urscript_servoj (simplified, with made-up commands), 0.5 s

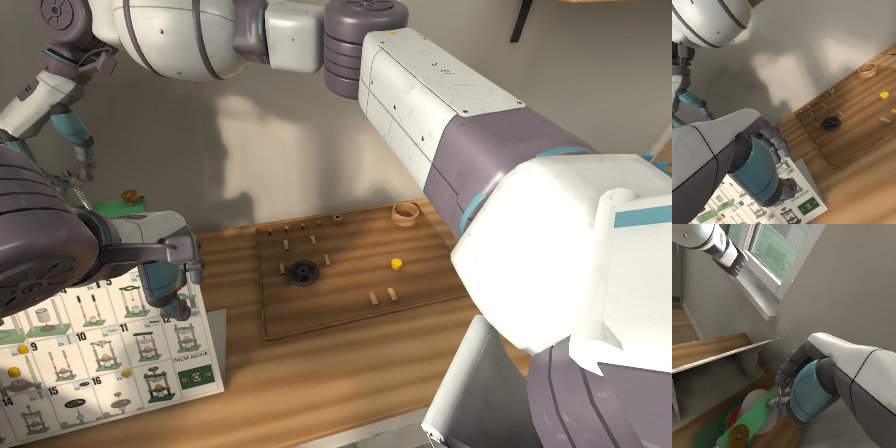R joints 125 39 -96 74 127 -65 -52, 841 -136 346, 1 4 -100, 17 98 4, 19, tips 21 38 153, 34 77 154, 9 79 154. L joints 96 21 -66 132 53 -96 57, 499 -133 296, 0 0 -100, -76 65 0, 36, tips 22 -30 153, 33 -86 155, 9 -86 154. Torso joints 456. Base. Head -52 42. Camera 180 -66 641, 46 -59 -66, -79 -62 0
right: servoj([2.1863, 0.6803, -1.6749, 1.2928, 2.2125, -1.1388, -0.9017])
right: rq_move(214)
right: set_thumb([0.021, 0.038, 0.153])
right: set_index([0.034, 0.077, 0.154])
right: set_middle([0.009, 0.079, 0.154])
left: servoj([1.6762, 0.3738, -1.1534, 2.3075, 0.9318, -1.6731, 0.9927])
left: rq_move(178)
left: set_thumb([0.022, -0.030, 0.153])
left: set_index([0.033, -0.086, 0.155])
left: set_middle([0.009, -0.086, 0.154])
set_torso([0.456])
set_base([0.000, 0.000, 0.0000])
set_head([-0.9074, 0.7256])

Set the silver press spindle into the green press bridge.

right: servoj([2.2425, 0.7337, -1.7459, 1.4250, 2.0761, -0.9630, -0.5414])
right: rq_move(248)
right: set_thumb([0.023, 0.059, 0.147])
right: set_index([0.032, 0.068, 0.151])
right: set_middle([0.009, 0.069, 0.150])
left: servoj([1.6765, 0.3731, -1.1531, 2.3082, 0.9318, -1.6739, 0.9936])
left: rq_move(179)
set_base([0.000, 0.000, -0.0001])
